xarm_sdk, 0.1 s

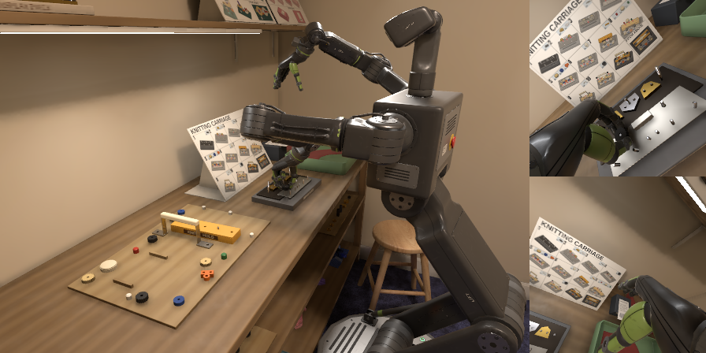R 562 -177 385, 0 0 -100, 100 0 0, 96, tips 15 -12 123, 21 106 124, 4 106 125, -13 107 122, -28 104 102. L 448 11 52, -1 1 -100, -100 -4 1, 16, tips 24 -31 123, 22 -63 125, 5 -60 124, -10 -41 57, -22 -41 51. Base. Camera -219 1031 574, 56 -74 -37, -80 -59 -1
right.set_servo_cartesian([562.4, -177.1, 384.9, -179.9, 0.0, 90.0])
right.set_gripper_position(850)
right.move_thumb(15.0, -12.0, 123.1)
right.move_index(21.1, 105.6, 124.2)
right.move_middle(4.0, 106.3, 125.3)
right.move_ring(-12.5, 106.7, 121.6)
right.move_little(-28.1, 104.4, 102.2)
left.set_servo_cartesian([448.2, 10.6, 51.9, 179.3, 0.4, -87.5])
left.set_gripper_position(140)
left.move_thumb(24.5, -30.7, 123.5)
left.move_index(22.5, -63.3, 125.1)
left.move_middle(5.3, -59.8, 124.0)
left.move_ring(-10.0, -41.1, 56.9)
left.move_little(-21.6, -41.2, 51.5)
base.move(0.0, 0.0, 0.0)

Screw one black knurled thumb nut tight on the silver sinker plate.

right.set_servo_cartesian([562.8, -178.2, 384.7, -179.9, 0.0, 90.0])
right.move_thumb(14.9, -12.0, 123.1)
left.set_servo_cartesian([447.8, 8.0, 52.1, 179.3, 0.0, -96.1])
left.set_gripper_position(0)
left.move_thumb(11.6, -57.5, 112.5)
left.move_index(21.4, -47.5, 119.3)
left.move_middle(6.2, -50.8, 120.0)
left.move_ring(-10.0, -42.5, 56.0)
left.move_little(-21.4, -41.7, 50.9)
base.move(0.0, -0.1, 0.0)
